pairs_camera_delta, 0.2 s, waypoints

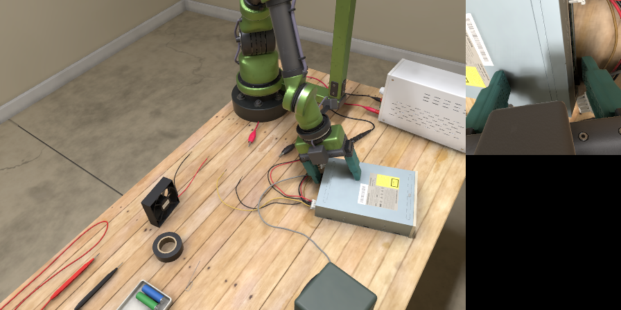R 232 43 837, 47 71 53, -82 12 56, 82. Camera 1444, -11 -70 -71

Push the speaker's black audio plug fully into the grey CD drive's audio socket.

position x=-2 y=+1 z=+1 rotation rx=+0.0 ry=-0.4 rz=+0.4 grip=+12
